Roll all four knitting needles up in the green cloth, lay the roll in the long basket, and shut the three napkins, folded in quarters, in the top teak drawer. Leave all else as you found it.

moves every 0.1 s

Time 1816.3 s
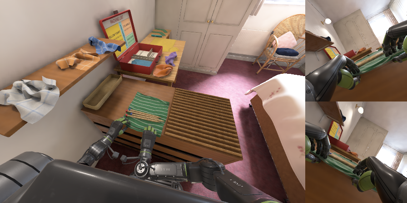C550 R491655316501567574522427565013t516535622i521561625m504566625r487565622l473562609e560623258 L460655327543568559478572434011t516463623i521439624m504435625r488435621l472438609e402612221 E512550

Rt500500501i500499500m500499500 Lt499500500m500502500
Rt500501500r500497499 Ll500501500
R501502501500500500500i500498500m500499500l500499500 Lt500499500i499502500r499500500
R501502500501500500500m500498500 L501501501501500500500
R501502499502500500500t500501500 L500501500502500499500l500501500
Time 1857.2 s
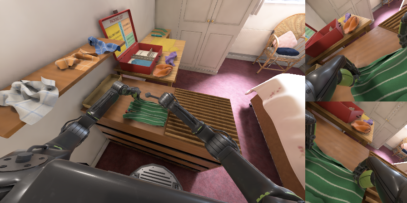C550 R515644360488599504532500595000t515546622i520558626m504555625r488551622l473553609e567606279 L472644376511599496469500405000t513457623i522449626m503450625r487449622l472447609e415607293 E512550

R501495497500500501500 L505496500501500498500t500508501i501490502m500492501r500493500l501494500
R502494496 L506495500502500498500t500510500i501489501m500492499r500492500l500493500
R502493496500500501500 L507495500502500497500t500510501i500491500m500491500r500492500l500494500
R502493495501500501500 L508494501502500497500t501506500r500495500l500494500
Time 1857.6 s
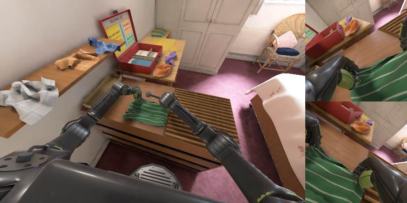C550 R516642359487599504532500595000t515546622i520558626m504555625r488551622l473553609e568606279 L474643377515599499469503405011t514466624i522439627m503441625r487440621l472440609e416608293 E512550

R502492495501500501500 L509494501503500497500t501505500i499496499m500494500r500494500l500493500
R502492495500500501500e506498501 L509493501503500497500
R501492495500500502500 L508494501503500497500t500505500i499496499m500495500r500495500l500494500
R501492495 L508494501503500497500t501503500
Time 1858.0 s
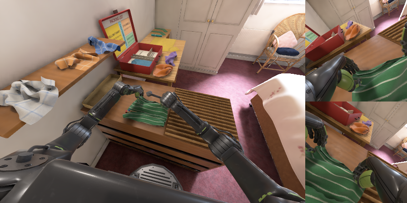C550 R516639357485599505532500595000t515546622i520558626m504555625r488551622l473553609e570606279 L478640378520598503469509405023t514472624i521434625m503434625r487433621l472431609e417609293 E512550

R502493495500500501500 L508495500502500498500t501505501i500496500m501495501r500496500l500495500
R502494496500500501500 L508495501502500498500i500497500m501497500
R501494496 L507495501502500498500t500505500i500495500m500495500r500495500l500496500
R501495497 L505496500502500498500i500497500
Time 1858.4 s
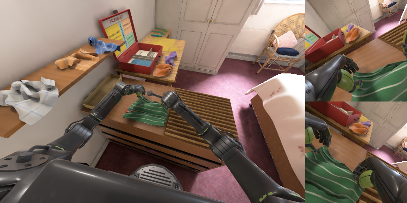C550 R516637356484599505532500595000t515546622i520558626m504555625r488551622l473553609e571606278 L481639379523597505469512406032t515477625i521430625m504430625r487429622l472427609e418609293 E512550

R501496498501500501500 L503497499i500498500m500498500
L502498499
hold
hold
hold
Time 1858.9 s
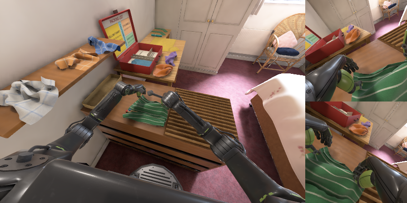C550 R516636355483598506532500595000t515546622i520558626m504555625r488551622l473553609e572606278 L482639379524597506469514406036t515479624i521428625m504428626r487427622l472426609e419610292 E512550

L503500500500504501500t500501500i500498500m500498500r500499500l500498500
L506502500499507501500t500503500i500497500m500497500r500497500l500496500
L507504501498509502500
L509504501498510502500t500503500i500497500m500497500r500497500l500497500
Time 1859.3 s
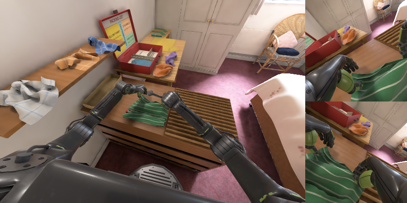C550 R516636355483598506532500595000t515546622i520558626m504555625r488551622l473553609e572606278 L484640379522597503461511409041t515481624i521425625m504425626r487425622l472422609e420608295 E512550

L510504501498511502500
L510505501498510503500t500503500i500497500m500497500r500497500l500497500
L508506500498508503500
L506506500498506502500i500499500m500499500l500499500
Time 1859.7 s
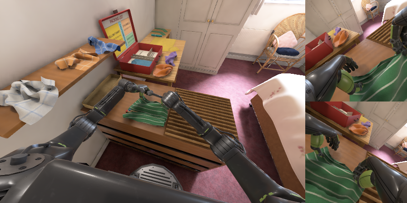C550 R516636355483598506532500595000t515546622i520558626m504555625r488551622l473553609e572606278 L487643379518598496447507415047t515484624i521422625m504422626r487421622l472419610e423605299 E512550

L504506500498503502500
L503506500498500503500r500501500
L502507500498500503500
L501507500498500502500i500501500m500501500l500501500
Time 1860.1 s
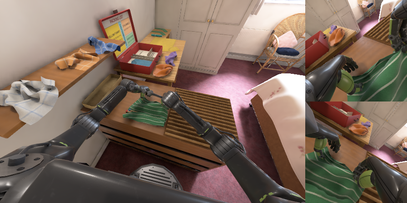C550 R516636355483598506532500595000t515546622i520558626m504555625r488551622l473553609e572606278 L488646380515599492445502417048t515484624i521422625m504422626r487422622l472419610e426605301 E512550

L501507500498500502500
L502507500498500502500t500499500
L502506500498500502500
L501504500
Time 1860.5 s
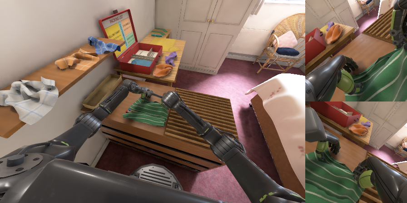C550 R516636355483598506532500595000t515546622i520558626m504555625r488551622l473553609e572606278 L489650380512599489445497417046t515484624i521423625m504422626r487422622l472420609e428604302 E512550

L500501499500500501500
L500499499
hold
hold
Lm500501500r500502500l500502500
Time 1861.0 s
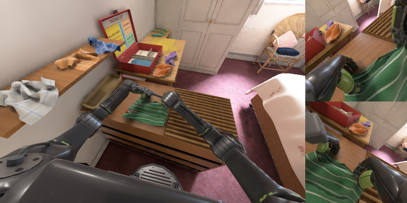C550 R516636355483598506532500595000t515546622i520558626m504555625r488551622l473553609e572606278 L488651380511599489445497417046t515484624i521423625m504422626r487422622l472420609e428604302 E512550

Lt501494500i500503500m500502500r500505500l500504500
L500499498500500501500t500496500i500504500m500504500
Lt501493499i500504499m500503499r500504500l500504500
L500499498t500497500i500504500m500504500
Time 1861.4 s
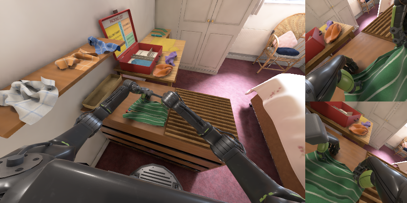C550 R516636355483598506532500595000t515546622i520558626m504555625r488551622l473553609e572606278 L488651380510599489445496417037t515479624i521427625m504426625r487427622l472424609e428604302 E512550

L500499497t500494500i500503500m500502500r500504500l500504500
L500499497500500501500t499499500i500503500m500504500
L500499498t500496500i500503500m500502500r500505500l501505500
L500499498t501488497i500507499m500504499r500504500l501505500
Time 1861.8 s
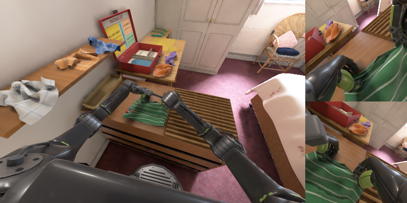C550 R516636355483598506532500595000t515546622i520558626m504555625r488551622l473553609e572606278 L488651379510599489445496417029t515475624i521431625m504430625r487431622l472429610e428604302 E512550

L500500497499500501500t500497500i500504500m500505500r500504500
L499500497t499500501i500503500
Lt500501501m500499500r500503500l500503500
L500499498t501487497i500507499m500502499r500503500l500504500
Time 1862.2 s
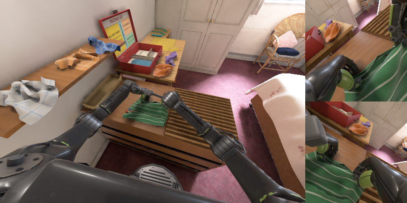C550 R516636355483598506532500595000t515546622i520558626m504555625r488551622l473553609e572606278 L488651378509599488445495417019t515469624i521436625m504433625r487436622l473434610e428604302 E512550

L500499497t502476491i499512496m500506498r500503500
L499499497t502477491i499512496m500508498r500503500l500503500
L499499497501500500500i500508497m500506498r500503500l500503500
L500498497i500508498m500504499r500503500
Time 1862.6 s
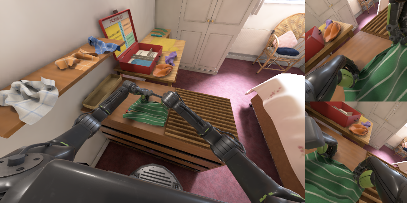C550 R516636355483598506532500595000t515546622i520558626m504555625r488551622l473553609e572606278 L487651377509599488445495417000t516451618i521443623m504442622r487440622l473438610e427605301 E512550

L500498497501500499500t502492497l500502500
Lt502491497i499510497m500502500r500503500l500502500
L500498498i499510496m500503500l500503500
Lt502490496i499512496m500503500r500503500l500503500
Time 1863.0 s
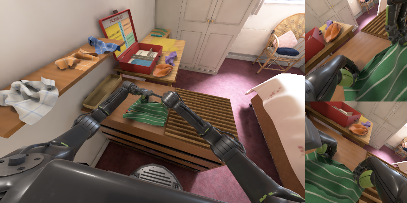C550 R516636355483598506532500595000t515546622i520558626m504555625r488551622l473553609e572606278 L487651377510599489445496417000t516450619i521443624m504444623r487443622l472441610e426605300 E512550

L500499499t502489495m500503500l500503500
Li500513496r500502500
L500499499501500500500t503488495m500504499r500502500l500502500
Li499514495r500502500
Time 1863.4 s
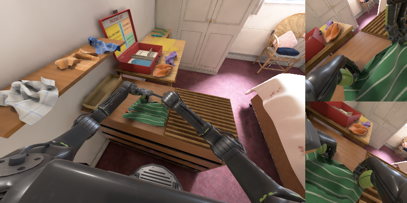C550 R516636355483598506532500595000t515546622i520558626m504555625r488551622l473553609e572606278 L487651377510599490445497417000t515449619i522444625m504446623r487446622l472444610e426606300 E512550

Lt503487494m500504499r500502500l500502500
Li498514494r500502500
Lt503486493i499515494m501503499l500502500
Lr500502500
Lm500503499
L501498499
